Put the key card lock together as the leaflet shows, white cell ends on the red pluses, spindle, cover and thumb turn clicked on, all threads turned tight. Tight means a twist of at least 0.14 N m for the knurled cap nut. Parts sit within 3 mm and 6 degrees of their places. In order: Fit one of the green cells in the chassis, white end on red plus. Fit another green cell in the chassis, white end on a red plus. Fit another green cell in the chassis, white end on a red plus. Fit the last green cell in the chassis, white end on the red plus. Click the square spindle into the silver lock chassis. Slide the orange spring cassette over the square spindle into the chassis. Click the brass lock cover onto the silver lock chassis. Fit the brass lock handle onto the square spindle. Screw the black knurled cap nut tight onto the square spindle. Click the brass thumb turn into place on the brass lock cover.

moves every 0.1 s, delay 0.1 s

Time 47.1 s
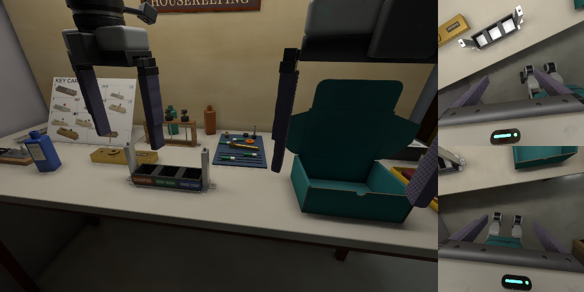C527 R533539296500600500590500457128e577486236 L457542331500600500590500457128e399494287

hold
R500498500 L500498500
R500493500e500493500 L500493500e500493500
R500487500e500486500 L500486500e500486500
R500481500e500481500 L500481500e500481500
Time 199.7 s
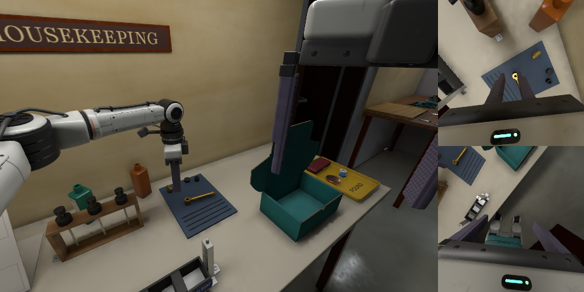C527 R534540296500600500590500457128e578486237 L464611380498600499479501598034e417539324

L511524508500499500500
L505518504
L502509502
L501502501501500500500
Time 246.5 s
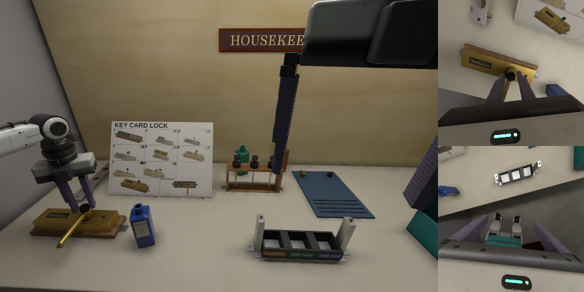C527 R534540296500600500590500457128e578487237 L394613359500600500588500548034e374546287

L500500500500445500500
L500500500500445500500
L500500500500445500500
L500500500500445500500
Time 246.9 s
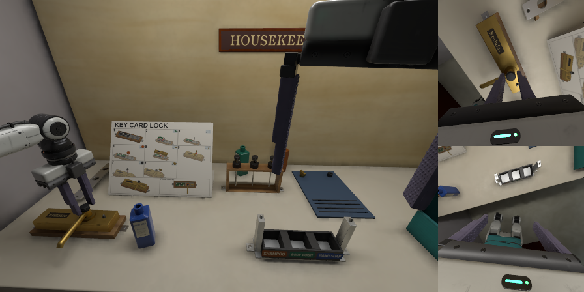C527 R534540296500600500590500457128e578487237 L394613359500600500523500597034e374546287

L500500500500445500500
L500500500501445500500
L500500500501446500500
L500500500500449500485
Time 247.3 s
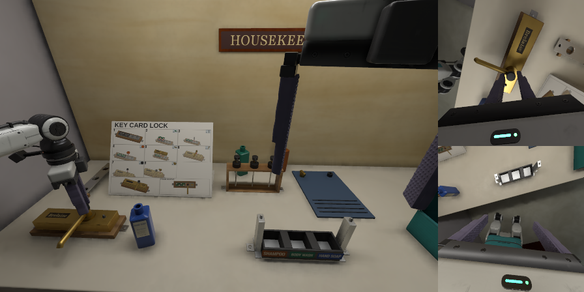C527 R534540296500600500590500457128e578487237 L394613359500600500444500583034e373546287

L500500500500468500500
L500500500500493500500
L500500500500522500500
L500500500500544500500
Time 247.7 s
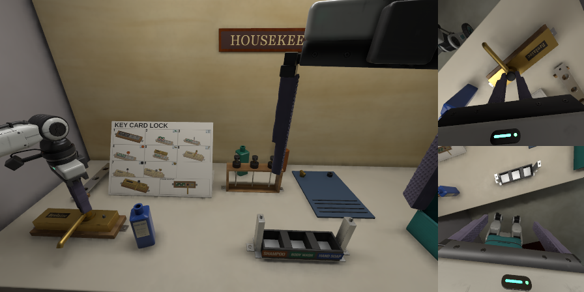C527 R534540296500600500590500457128e578487237 L394614359500600500421500561025e373545287

L500500500500553500500
L500500500500554500494
L500500500500555500500
L500500500500555500500
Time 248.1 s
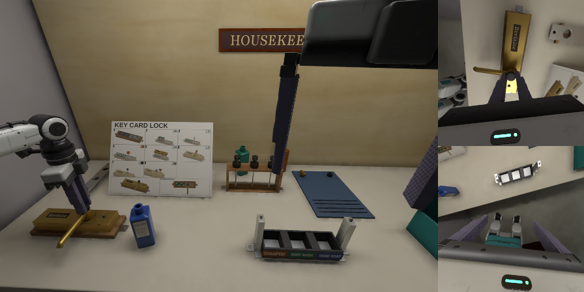C527 R534540296500600500590500457128e578487237 L394614359500600500487500599025e373545287

L500500500500555500500
L500500500500555500500
L500499500500555500500
L500499500500554500500
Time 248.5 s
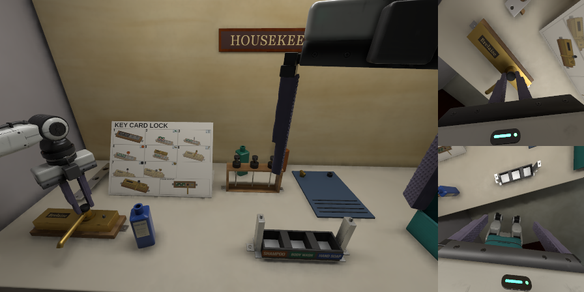C527 R534540296500600500590500457128e578487237 L394614359500600500565500576025e373546287

L500499500500554500500
L500499500500555500500
L500499500500555500500
L500499500500555500500
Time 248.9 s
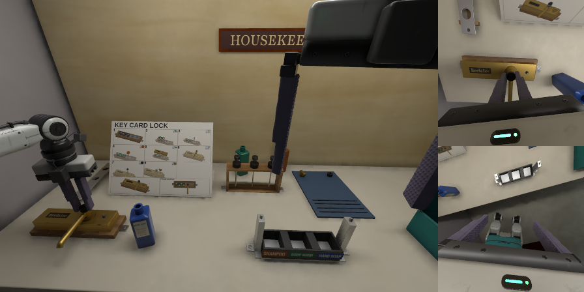C527 R534540296500600500590500457128e578487237 L394614359500600499600500504025e373546287

L501499500500555500500
L501499500500555500500
L501499500500555500500
L501499500500555500500
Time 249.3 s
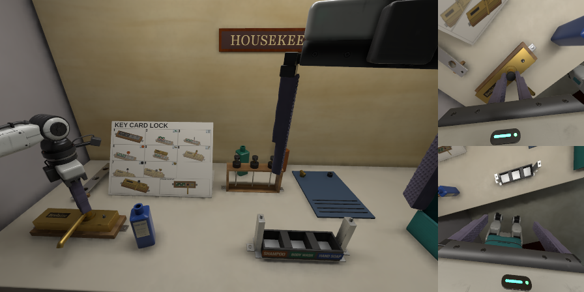C527 R534540296500600500590500457128e578487237 L394614359500600500571500430025e374546287

L501499500500555499500
L501499500500555499500
L501499500500554500500
L501499500500554500500
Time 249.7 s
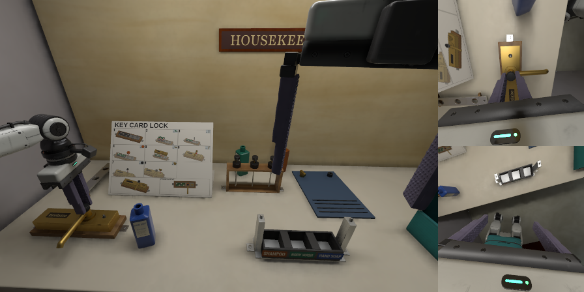C527 R534540296500600500590500457128e578487237 L394614359500600500496500400025e374546287

L501499500500555500500
L501499500500555500500
L501499500500555500500
L501499500500555500500
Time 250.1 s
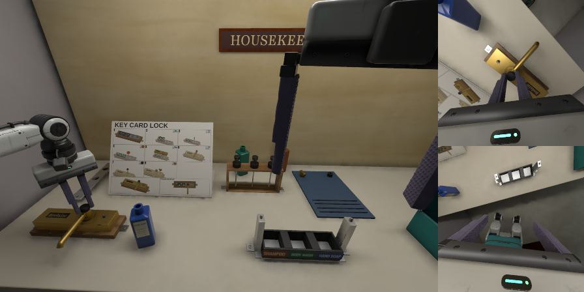C527 R534540296500600500590500457128e578487237 L394614359499600500424500435025e374546287

L500499500500555500500
L500499499500551500510
L500499499500532500500
L500499500499512500500
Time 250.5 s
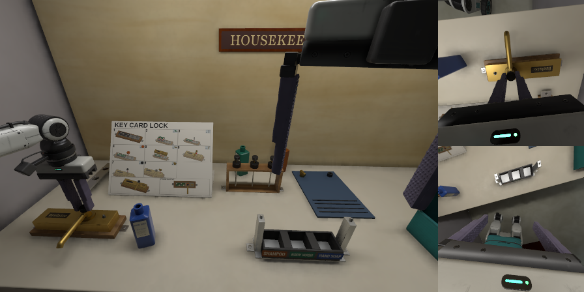C527 R534540296500600500590500457128e578487237 L394614359500600501400500505025e373545287

L500499500
hold
hold
hold
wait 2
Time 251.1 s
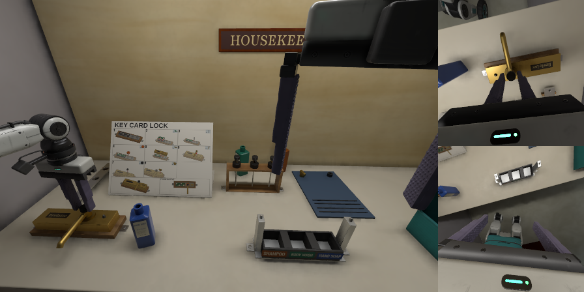C527 R534540296500600500590500457128e578487237 L394613359500600500400500510035e374546287

L500500500500478500500
L500500500500456500500
L500500500500449500500
L500500500500449500500
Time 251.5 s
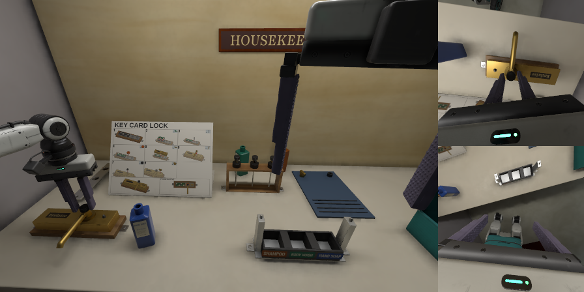C527 R534540296500600500590500457128e578487237 L394613359500600500405500468035e374546287

L500500500500448500500
L500500500500448500500
L500500500500448501500
L500500500500448501500
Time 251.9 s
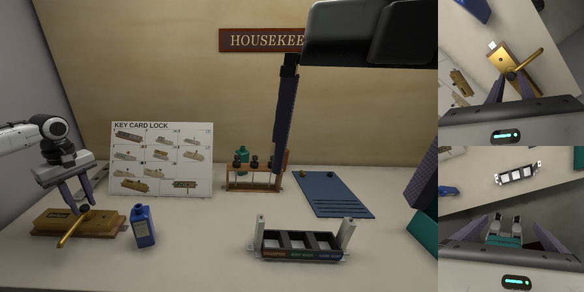C527 R534540296500600500590500457128e578487237 L394613359500600500455500411035e374546287

L501500500500449500500
L500500500500449500500
L500500500500448500500
L500500500500448500500
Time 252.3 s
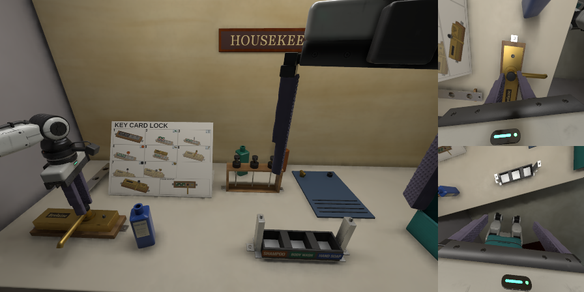C527 R534540296500600500590500457128e578487237 L394613359500600500530500405035e374546287

L500500500500448500500
L500500500500448500500
L500500500500448500500
L500500499500449500500
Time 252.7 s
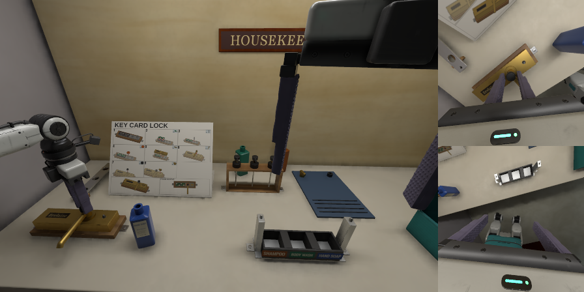C527 R534540296500600500590500457128e578487237 L394613359500600500589500454035e374546287

L500500499500449500500
L500500500500448500500
L500500500500448500500
L500500500500448500500
